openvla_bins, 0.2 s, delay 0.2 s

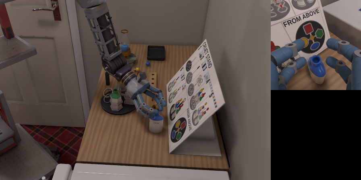R 84 74 1045, 67 72 -17, -66 46 -59, 36, tips 18 -26 146, 18 26 147, -18 26 147, -18 -26 147. Base. Camera 827, 0 -78 -62

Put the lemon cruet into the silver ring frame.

128 128 128 128 128 128 73 128 128 128 128 128 128 128 122 128 128 134 128 128 128 128
